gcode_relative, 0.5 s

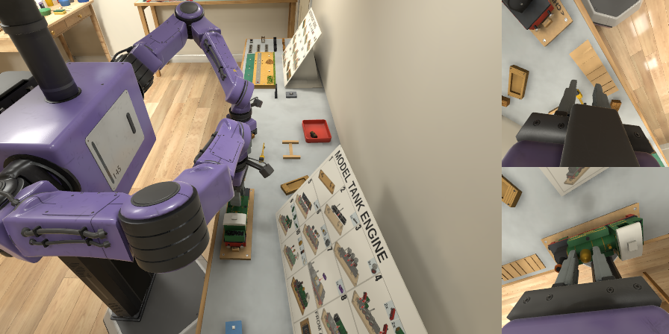R 383 25 99, 0 0 -100, -14 -99 0, 29. L 378 241 97, 0 0 -100, -72 70 0, 33. Base. Camera 479 -485 701, -8 72 -69, 100 7 -3

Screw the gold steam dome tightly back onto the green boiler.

T1 G91 G1 X0.3 Y-0.2 Z-0.2 A-0.1 B0.1 C61.9 S29.3
